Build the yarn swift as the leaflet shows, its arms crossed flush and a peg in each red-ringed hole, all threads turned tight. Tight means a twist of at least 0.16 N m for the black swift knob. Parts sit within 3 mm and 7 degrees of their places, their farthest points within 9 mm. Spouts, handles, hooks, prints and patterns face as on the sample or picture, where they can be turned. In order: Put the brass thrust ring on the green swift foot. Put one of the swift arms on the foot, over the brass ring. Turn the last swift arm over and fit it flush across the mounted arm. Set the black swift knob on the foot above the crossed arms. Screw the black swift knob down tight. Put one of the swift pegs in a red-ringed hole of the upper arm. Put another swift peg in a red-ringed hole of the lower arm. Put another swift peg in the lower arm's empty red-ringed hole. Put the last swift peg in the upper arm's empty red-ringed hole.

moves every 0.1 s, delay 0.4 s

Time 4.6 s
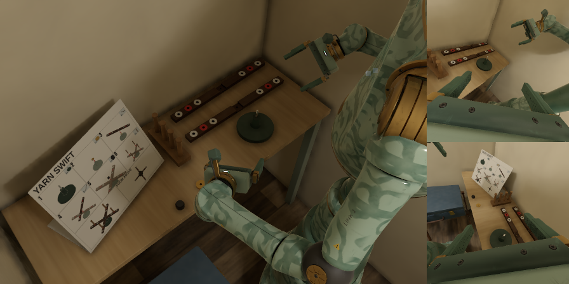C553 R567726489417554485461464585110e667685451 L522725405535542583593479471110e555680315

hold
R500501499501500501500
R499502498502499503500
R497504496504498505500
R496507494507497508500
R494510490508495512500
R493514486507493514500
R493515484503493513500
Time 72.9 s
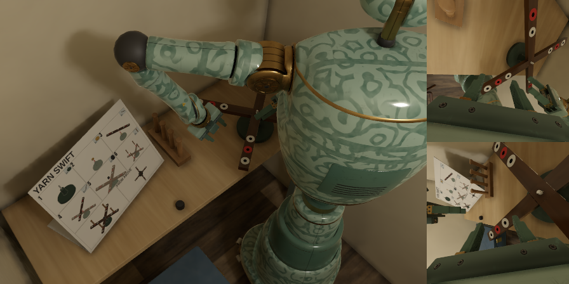C553 R543773483424562480541570559062e649730460 L505768461536589530563454562055e457654433

L480522466499490517500
L480522465499490517500
L480522464499489517500
L480522464499489516500
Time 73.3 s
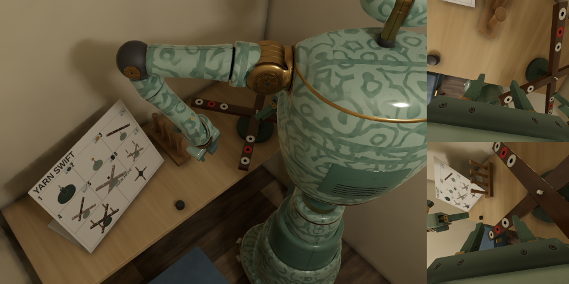C553 R543773483424562480541570559062e649730460 L497777447509595531562470573055e457662434

L480522463499490516500
L482520466499491515500
L485517471499492513500
L488513477499493511500
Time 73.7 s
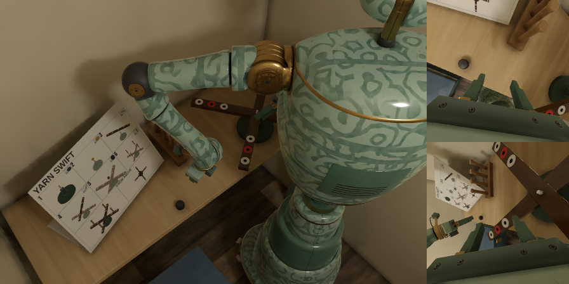C553 R543773483424562480541570559062e649730460 L488787431481594529555486582055e458676432

L492509486499495507500
L496505492500497504500
L498503496500499502500
L499502497
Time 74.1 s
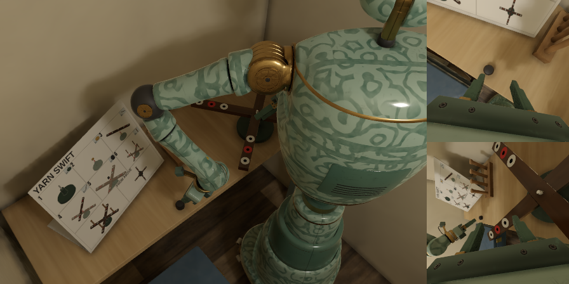C553 R543773483424562480541570559062e649730460 L481795418459588525546497588055e461690426

hold
hold
hold
L497505501
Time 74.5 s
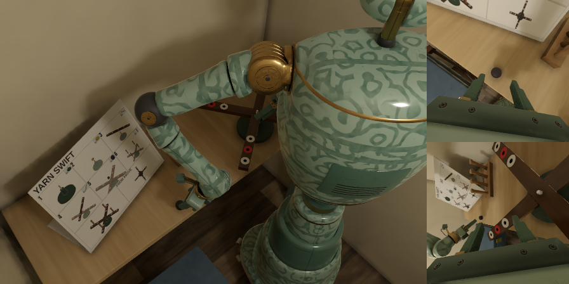C553 R543773483424562480541570559062e649730460 L479797414454586523543500590055e464695424

L493512502
L489521504
L487526505
L488524505
L491517504
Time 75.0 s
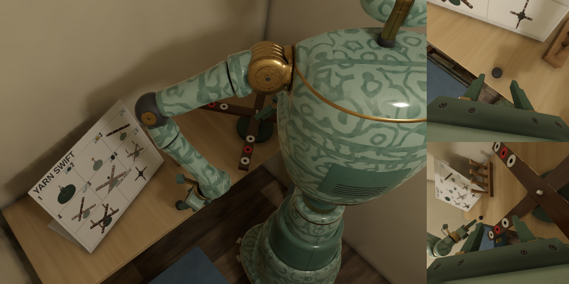C553 R543773483424562480541570559062e649730460 L479798414454586523543500590055e464696424

L495511502
L498506501
L499503501
L499502500
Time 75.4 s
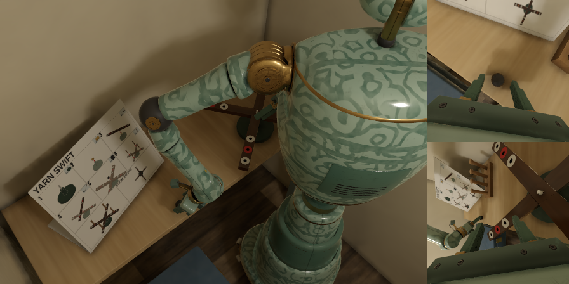C553 R543773483424562480541570559062e649730460 L473808416454586523544499590055e466700424

hold
hold
L500499500
hold
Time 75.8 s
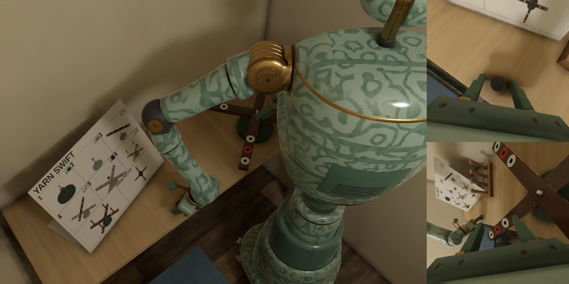C553 R543773483424562480541570559062e649730460 L472811417454586523543500590055e467702424

L500500500500500501460
R503500501501502501500 L500500500500500501460
R508500503502504502500 L501499500500500500461
R514500505504507503500
R518500507505510505500 L500498500
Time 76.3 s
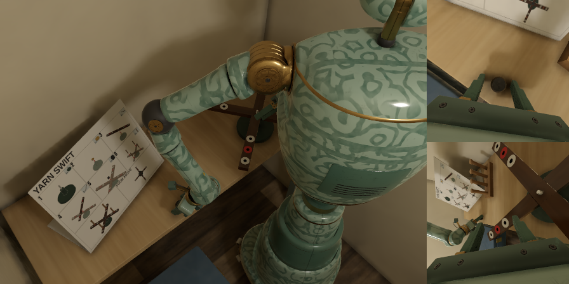C553 R543773483424562480541570559062e649730460 L471812417454586523543500590055e467702424

R522501509506513506500 L500493500
R524501510507514507500e524513467 L500486500
R526500511507515507500 L500479500
R527500511507515507500 L502474502500501500500
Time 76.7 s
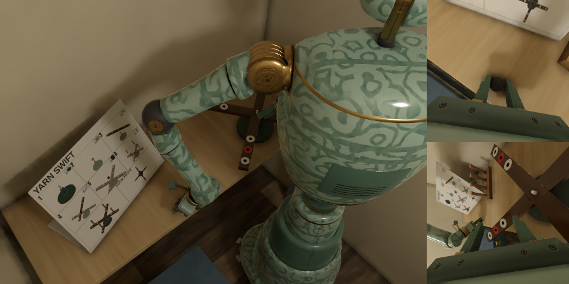C553 R547773484422560486542569559062e653732457 L472812417453586523543500590030e467702424

R527500511507515507500 L508474510500504500500
R528501511507515508500 L514478519500508500500
R528500511507515508500 L522482530501512500500
R528500511508515507500 L529485538501516500500
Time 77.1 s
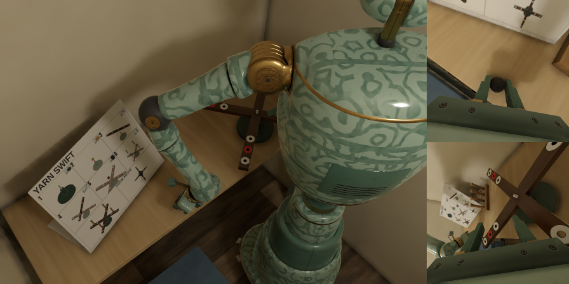C553 R557773489416553508548567556062e664737444 L472806417453586522543500590030e465698425

R528500511508515507500 L533488542501517500500
R527500511507515507500 L534490542501517500500e502504512
R526500510506514506500 L535490542500517500500
R522500508506511505500 L536489542500517500500
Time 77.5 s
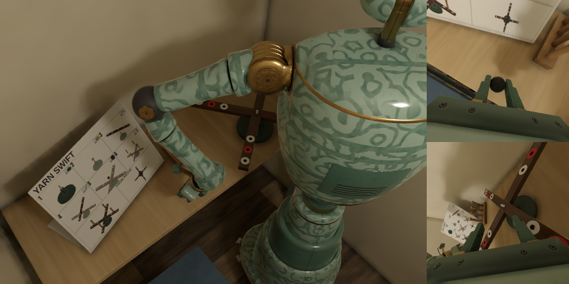C553 R569773494415541532553567552062e671739430 L478796425456586527553500585030e462692427

R516500506504508504500 L536489540501517500500
R511500504503506503500 L536489541501517500500
R505500502 L536489540501516500500
L536488539500515499500
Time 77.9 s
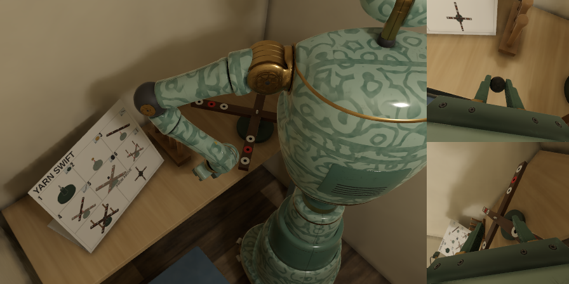C553 R581774498421529554557567547062e676738421 L492791443464586537573500569030e463693432

L537488539500516499500
L538488539500516500500
L538488538501515500500
L538488537501515500500
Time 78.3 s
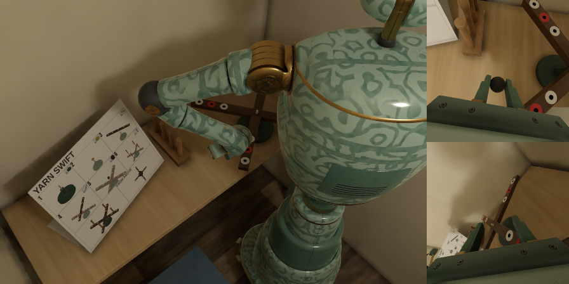C553 R586774500425523562558568545062e680737421 L508787460474585545587501549030e465697436

L538489537500515500500
L537491536500514499500e515510527
L534497532500512499500
L527503526501510500500
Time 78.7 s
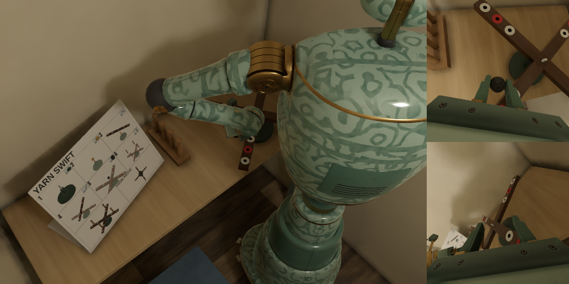C553 R586774500425523562558568545062e680737421 L524782477485586550596500528030e468702443

R500499499 L517508516501507500500
L509510508
L503508502500501500500
L500505500500501500500
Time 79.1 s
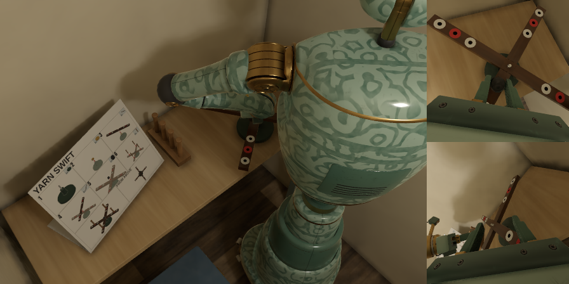C553 R586774500425523562558568545062e680737421 L540779492496586551600500508030e475707454

L500503500
hold
hold
L500500499
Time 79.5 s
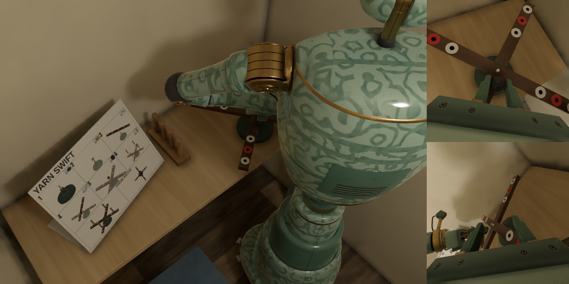C553 R586774500425523562558568545062e680737421 L545783497499585552600500501030e479710457

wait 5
R500500500
hold
hold
L500499506
L500498512
L500497517
L499498519
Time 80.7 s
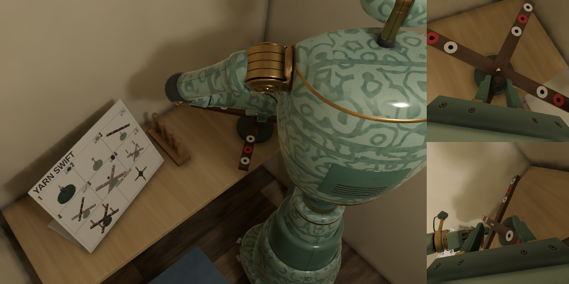C553 R586774500425523562558568545062e680737421 L545784497500585552600500501030e479710457

L499501514
L500503507
hold
L500501500
